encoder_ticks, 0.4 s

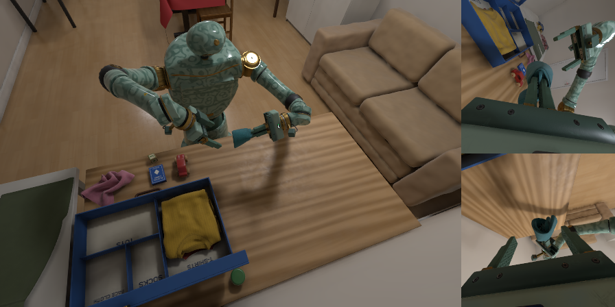R joints 153 27 -120 71 -44 86 99, 606 -74 1091, 0 65 -76, -100 1 1, 90. L joints 86 35 -38 89 145 -82 35, 603 74 1037, 0 -98 -22, -57 -18 80, 6. Torso joints 137. Base. Camera 1056 -176 1677, -51 19 -84, 30 95 4
3785,2352,687,2855,1549,3026,3170,90,3029,2442,1614,3062,3695,1120,2443,6,137,0,0,2048

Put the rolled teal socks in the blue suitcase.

3802,2229,684,2766,1402,3163,3167,90,3043,2430,1569,3068,3670,1162,2539,3,136,0,0,2048
